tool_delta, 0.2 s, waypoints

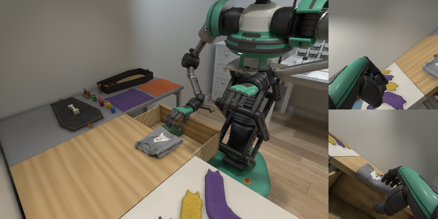R 31 550 769, -50 72 -48, -51 -70 -51, 57, tips 15 11 125, 21 83 125, 4 83 125, -12 84 122, -28 86 110. L 210 366 601, -48 82 -32, 68 58 45, 0, tips 21 -44 80, 17 -47 124, 6 -44 74, -10 -40 66, -23 -38 60. Base. Camera 1330, -2 50 87, 100 5 0

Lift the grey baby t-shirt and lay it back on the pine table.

R509508508493500500501t500500500i500500500m500500500r500500500l500500500 L500500500t500500500i499499500m500500501r500500501l500500500
